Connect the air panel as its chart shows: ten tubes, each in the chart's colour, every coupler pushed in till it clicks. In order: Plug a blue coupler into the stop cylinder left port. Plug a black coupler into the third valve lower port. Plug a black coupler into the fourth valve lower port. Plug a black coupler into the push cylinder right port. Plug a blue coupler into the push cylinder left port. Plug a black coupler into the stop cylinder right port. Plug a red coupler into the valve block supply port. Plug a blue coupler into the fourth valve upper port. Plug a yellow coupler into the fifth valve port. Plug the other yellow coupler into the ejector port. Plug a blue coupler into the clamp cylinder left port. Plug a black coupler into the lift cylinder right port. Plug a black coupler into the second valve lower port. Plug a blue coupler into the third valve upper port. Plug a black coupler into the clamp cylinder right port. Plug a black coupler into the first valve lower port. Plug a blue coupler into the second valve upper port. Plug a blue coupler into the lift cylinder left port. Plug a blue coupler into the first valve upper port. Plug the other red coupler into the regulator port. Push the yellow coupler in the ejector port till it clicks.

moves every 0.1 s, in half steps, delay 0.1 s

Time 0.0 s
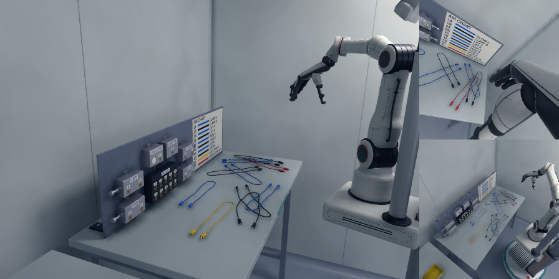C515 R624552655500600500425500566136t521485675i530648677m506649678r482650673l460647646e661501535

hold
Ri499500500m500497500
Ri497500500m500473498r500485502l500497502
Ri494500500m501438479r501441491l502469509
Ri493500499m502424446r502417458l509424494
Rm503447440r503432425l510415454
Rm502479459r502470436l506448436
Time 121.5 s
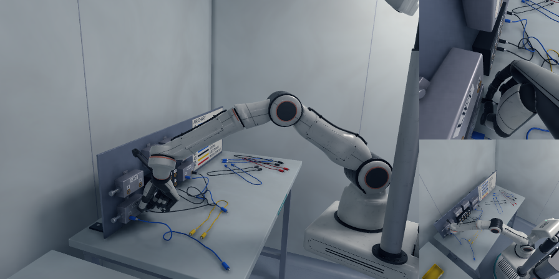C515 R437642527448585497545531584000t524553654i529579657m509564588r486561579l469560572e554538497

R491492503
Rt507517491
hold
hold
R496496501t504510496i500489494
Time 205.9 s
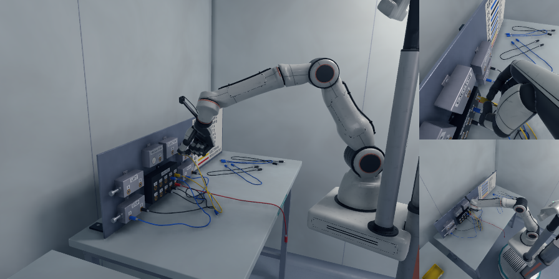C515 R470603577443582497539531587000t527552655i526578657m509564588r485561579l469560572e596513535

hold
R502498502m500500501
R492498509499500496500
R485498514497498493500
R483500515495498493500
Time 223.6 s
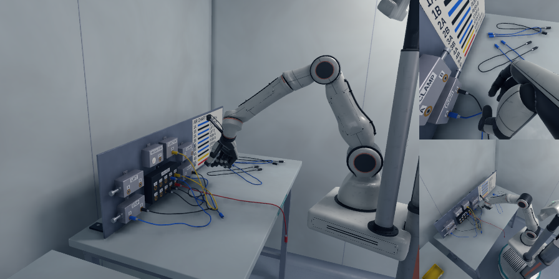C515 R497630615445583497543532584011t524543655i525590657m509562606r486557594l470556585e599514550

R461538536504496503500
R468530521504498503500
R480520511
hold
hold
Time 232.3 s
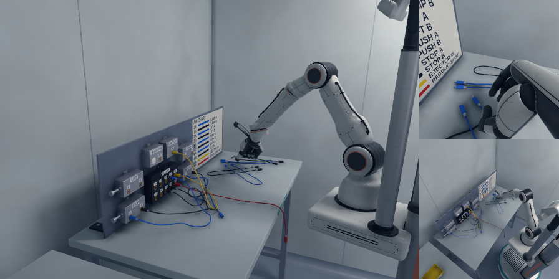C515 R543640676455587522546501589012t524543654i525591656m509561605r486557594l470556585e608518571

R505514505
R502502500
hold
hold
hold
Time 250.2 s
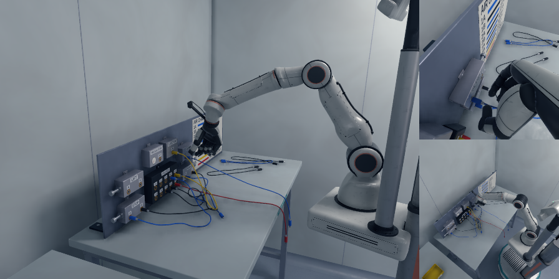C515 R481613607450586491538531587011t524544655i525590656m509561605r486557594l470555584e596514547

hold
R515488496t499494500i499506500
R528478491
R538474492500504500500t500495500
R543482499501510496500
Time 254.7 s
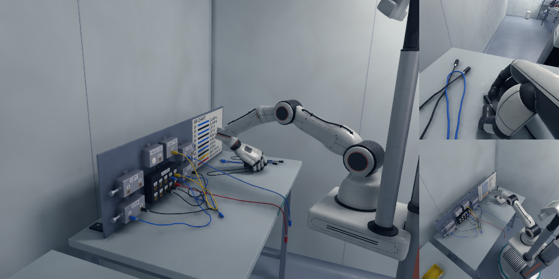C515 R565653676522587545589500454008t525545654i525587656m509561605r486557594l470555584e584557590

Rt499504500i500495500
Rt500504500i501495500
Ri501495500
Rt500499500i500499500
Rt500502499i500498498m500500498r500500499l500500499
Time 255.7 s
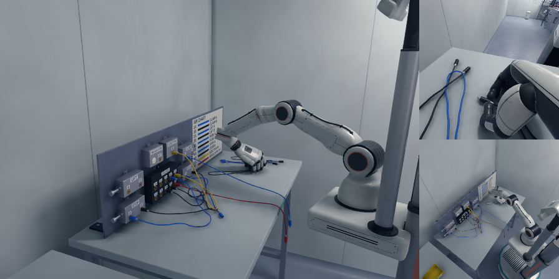C515 R565653676523587545589500454000t525551653i526578655m509562599r486557589l470556580e584557590

Rm500500496r500501496l500501497
Rt501507498i501493497m500500496r500501496l500501497
Rt501508498i501492497m500500496r500501496l500501497
Rm500501496r500501496l500501497
hold
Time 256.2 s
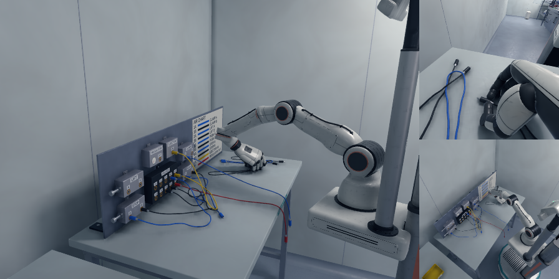C515 R565653676523587545589500454000t525551654i526578656m510562592r486558582l470558574e584557590

Rt501508497m500502498r499502498l500501499
hold
hold
R502488498t502512495i503489494r500501500
R502472498i503488493m500500501
R503450496t502514494i502486493l501500501
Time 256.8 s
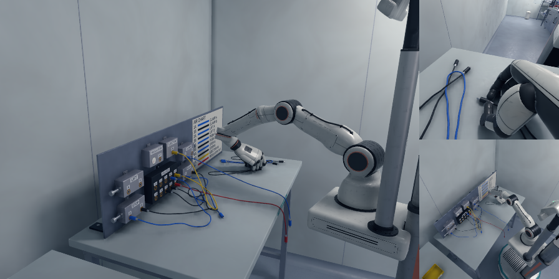C515 R565651676523587545589500454000t524552654i527578657m510564590r486560580l469559573e585556589

R503432494500498498500t502510496i500489495m500500499l501500500
R506412491503496496500t502508497i500491496r499501499l500500499
R506398487505496495500t503510495i502490494
R509386483505496495500t503513494i502488493
R509380483505496497500t503514493i503487492
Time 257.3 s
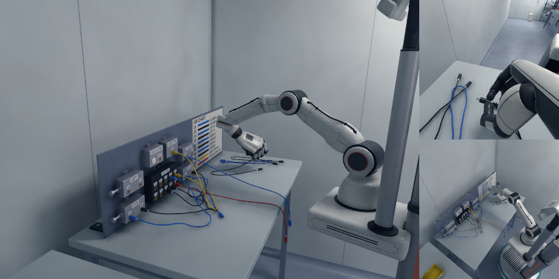C515 R566629674522585548591500458000t524552654i526577657m510564589r485561580l468559572e589541583

R511378482505494497500t503516492i503485491
R511374482507494495500t504518491i504484490
R511374482507494495500
R509376481507492497500
R509376483509490497500
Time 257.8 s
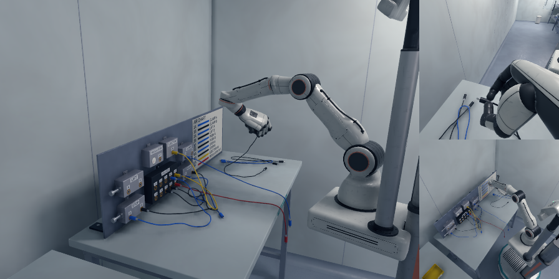C515 R569595669520582554594500465000t524552654i526577657m510564589r485561580l468559572e597524571

R511376482509490497500
R509376481508490499500
R507376481508488499500
R506376479508486499500
R506376479510484500500
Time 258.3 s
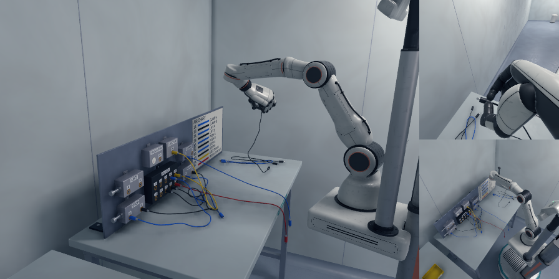C515 R570561665513578561597502476000t524552654i526577657m510564589r485561580l468559572e607513560

R504376474510484500500
R503378470508484501500
R500378465510482502500
R497380459510480502500
R492384450510480502500
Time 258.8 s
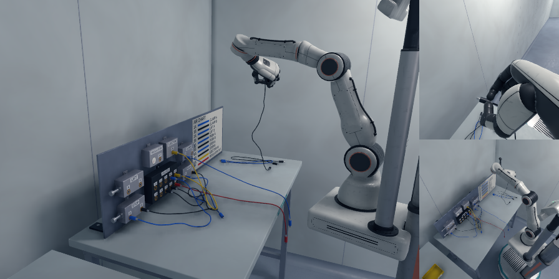C515 R569527657501573569600505493000t524552654i526577657m510564589r485561580l468559572e616506548

R489390443508478503500
R487396435508478503500
R484400428507476505500
R477412421505476505500
R471422412505474505500
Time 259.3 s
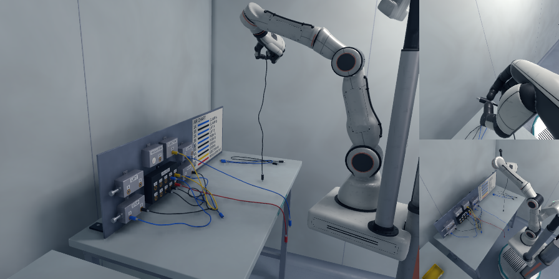C515 R564498640483568571598508515000t524552654i526577657m510564589r485561580l468559572e623503539

R467436407505474505500
R466446403503474507500
R461460398501476508500
R458470393499474508500
R454482393499474508500
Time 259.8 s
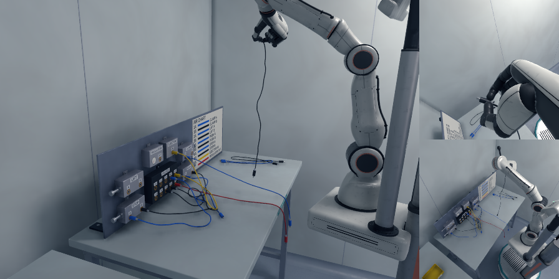C515 R553483612463565567592513538000t524552654i526577657m510564589r485561580l468559572e630501532

R452492390497474508500
R450502390495476505500
R452506388495476505500
R450514388495476505500
R450522388495476505500
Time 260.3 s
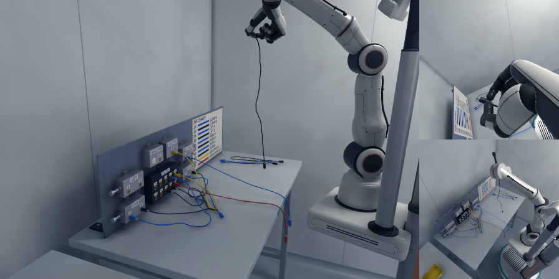C515 R539482581446563556580518557000t524552654i526577657m510564589r485561580l468559572e632501528

R452530392493478505500
R452536392493480503500
R453542394494482501500
R455546395494482501500
R457552397494484501500
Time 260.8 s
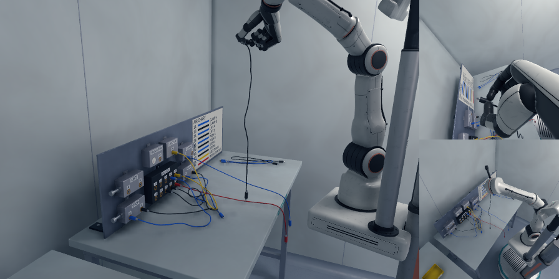C515 R526491551436564543569522569000t525552654i526577657m510564589r485561580l468559572e629501525

R457558399494484499500
R458562401494484499500
R460564404494486499500
R461568406494486497500
R461572406494486497500
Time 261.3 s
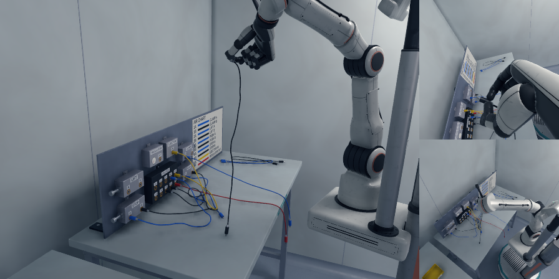C515 R514507522432566533560524576000t525552654i526577657m510564589r485561580l468559572e622503519

R461576406494486497500
R461578410494486497500
R464578415494486499500
R466580415492488499500
R466584415492488497500
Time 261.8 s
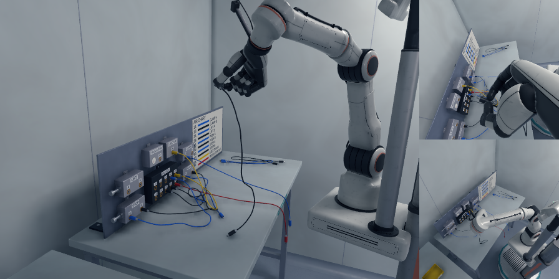C515 R503528497430568523552526582000t525552654i526577657m510564589r485561580l468559572e614507510

R464588417492486497500
R465588421492486499500
R467592423492486499500
R466594425492486497500t505518491
R468596429490488496500
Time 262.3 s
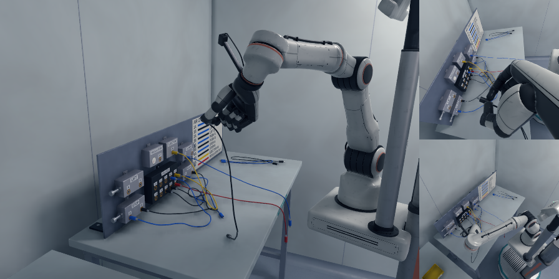C515 R493552474430571512544529585000t525552654i526577657m510564589r485561580l468559572e605513500

R466598437490488496500
R464596449490488498500
R465586468490490498500
R466576484492492497500
R462570508493494495500
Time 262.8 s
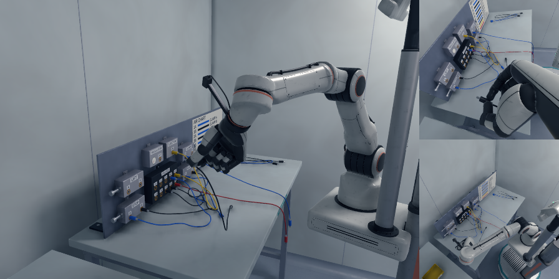C515 R483577459432573502538533587000t525552655i526577657m510564589r485561580l468559572e597521493

R458566531495496493500
R451562559495496493500
R448558576495498491500
R447552594497500491500
R450546603499500492500
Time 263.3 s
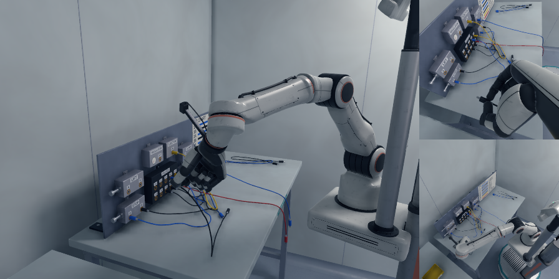C515 R471594472437578498538533586000t525552655i526577657m510564589r485561580l468559572e588525498

R452540612499500494500
R454534614499500496500
R456530614499500496500
R459528609501500496500
R476518567500500498500
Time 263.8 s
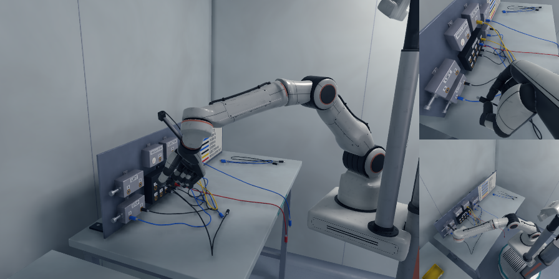C515 R457605501442581497539531586000t525552655i526577657m510564589r485561580l468559572e580527508

hold
R504498503
R504500501t504516492i503486492r500501499
Rt503511494i502490494m500500499
Rt503508496i501493496
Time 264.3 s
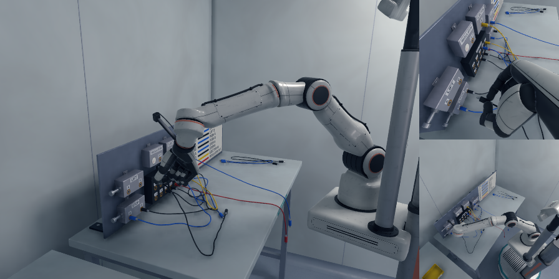C515 R455606507442582497540531586000t526552655i528578657m510564589r485561579l468559572e580528509

hold
hold
hold
R490508537
R476520571498498498500
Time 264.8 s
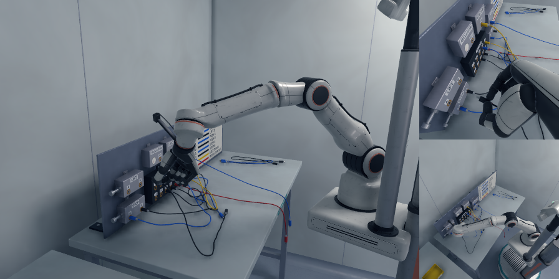C515 R455607507442582497540531586000t526552655i527578657m510564588r485561579l468559572e579528510

R467532573t502510495i501491495m500500501
R469534549t502509496i501492496
R475532528t502511495i501490495
R483528515t502513494i502489494
R493516507t503514493i503487493
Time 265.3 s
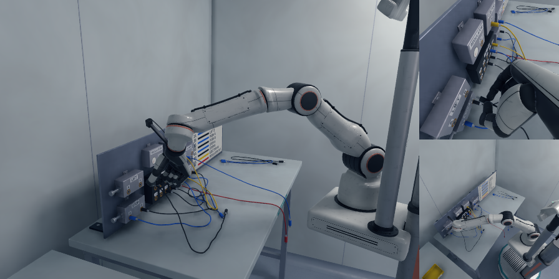C515 R446616521444583496539531587000t526552655i526578657m510564589r485561579l468559572e572535515

Ri503488493
Rt502509496i501492496m500500499
Rt502508496
R502498500i500493496
hold
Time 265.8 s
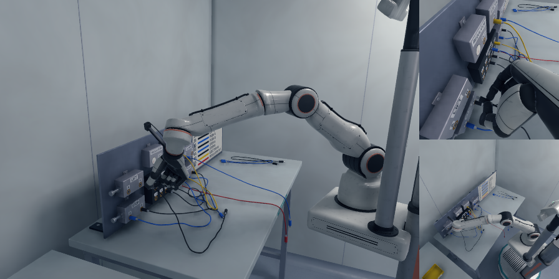C515 R446617522443582496539531587000t526552655i526578657m510564588r485561579l468559572e572535515

hold
R497498504498498498500
R493498507497494495500
R490498512495492493500
R490498512495492491500
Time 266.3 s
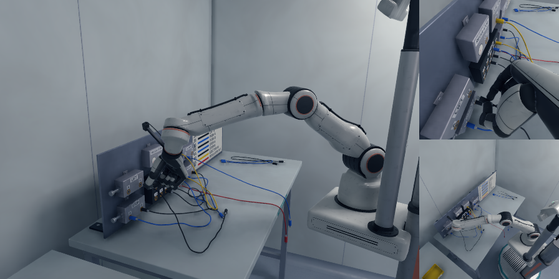C515 R444617523446584493538531587000t526552655i526578657m510564588r485561579l468559572e570537516

R488498510495492491500
R490500508497492493500
R495498507
R497496504t501508496m500500501
R498494502
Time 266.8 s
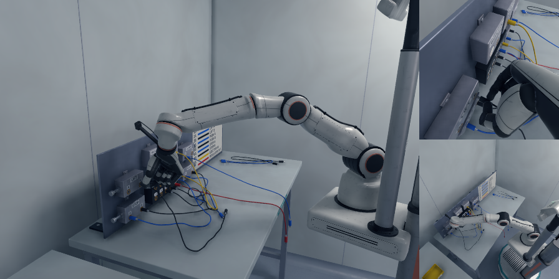C515 R441618525452587488535531588000t526552655i526578657m510564588r485561579l468559572e567541518

R498496502
R498496502
R500494502t502509496i502492496
R500492502t502511495i502490495
R500494502t502512494i502488494
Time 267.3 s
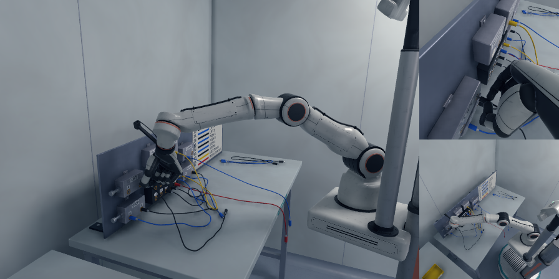C515 R441617525452587488535531588000t526552654i526578657m510564589r485561579l468559572e566542518

Rt502514493i502486492
Rt503516492i503485491
Rt504517491i504484490
hold
R500494500
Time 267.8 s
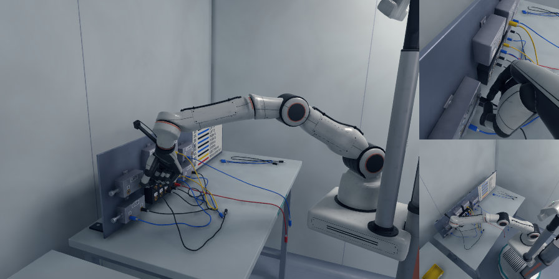C515 R440617525451587488535531588000t525552654i526578657m510564589r485561579l468559572e566542518

R498494500
R496492501
R496492501
R494492501
R494492501
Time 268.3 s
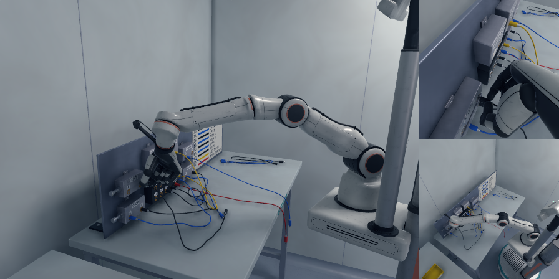C515 R440617525452587488535532588000t525552654i526578657m510564589r485561579l468559572e565544518

R494490501
R494490501
R491492503
R491492503
R491492503
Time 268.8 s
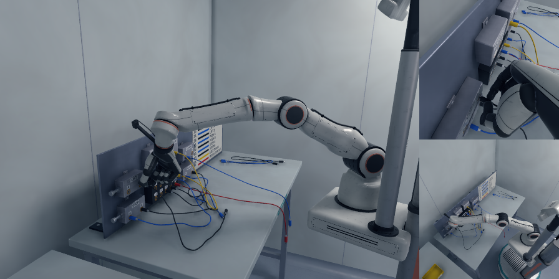C515 R439617525452587488536532588000t525553654i526579657m510564589r485561579l468559572e565545518

R489492502
R489492504
R491492503
R493492503
R491490503
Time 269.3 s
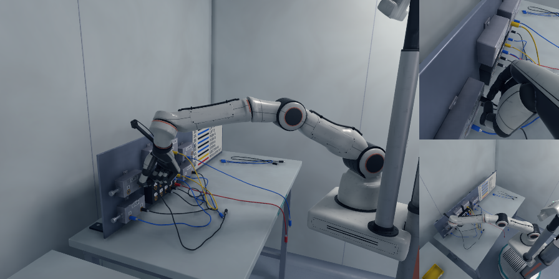C515 R438617526452587488536532588000t525553654i526579657m510564589r485561579l468559572e564546518

hold
R489492504t502516492i504482490
hold
hold
hold
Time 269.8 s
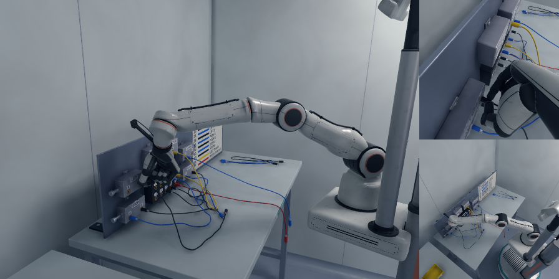C515 R438617526452587488536532588000t524553654i526579657m510564589r485561579l468559572e563547518

R496494501t502508496i502490495
R500498500500500500500t501500500i500499500
R502498500t500499500i500501500
Rt500498500i500502500
Rt500498500i500502500
R504498499t500497500i499502500
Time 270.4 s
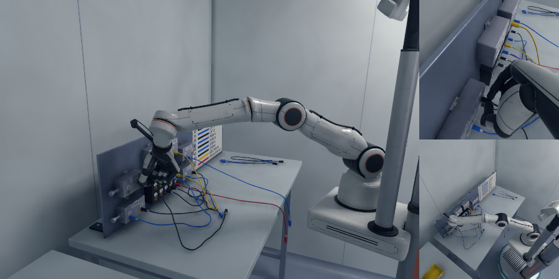C515 R438617526452587488536532588000t524552654i526581657m510564589r485561579l468559572e564546518

R511492498t500492500i498509499m500499506r500498505l501498505
R519486497i499511499m499499508
R529478497i499506499m499499508r500497509l501497508
R536476494t501498501m499500508r500499506l501499505
R525482494m500499508r500501505l500500504
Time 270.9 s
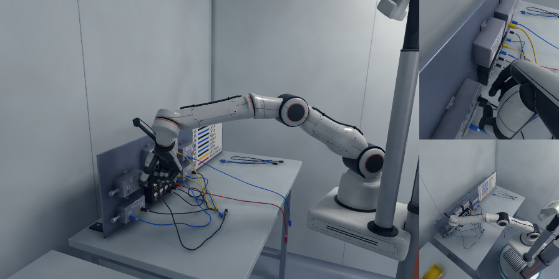C515 R442614525451587488535532588012t524544654i524592656m509562598r486558587l469556579e568539518

Ri500499500m500499505r500500503l501500502
Rm500500503r500500503l501499503
Rl501500502
Ri500499500r500499502l501500502
Rm500500501
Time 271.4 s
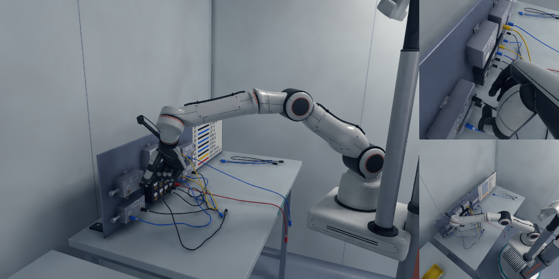C515 R444613525452587488536532588012t524543655i524591657m509562604r486558593l470556584e569538518

R502496500r500499501
R502494500
hold
hold
hold
R515488495t500497500i500502500
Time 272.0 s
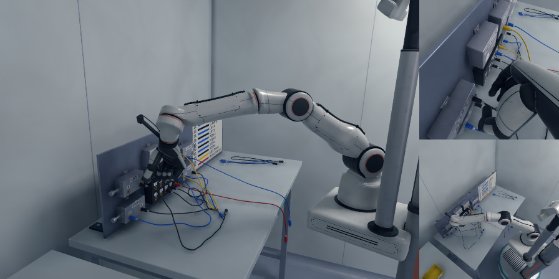C515 R444613525452587488536532588012t524543655i524591657m509561605r486558593l470556584e569538518

R528478489
R535470488504494503500
R534476492506488503500
R525486496510480504500
R516496501513470504500
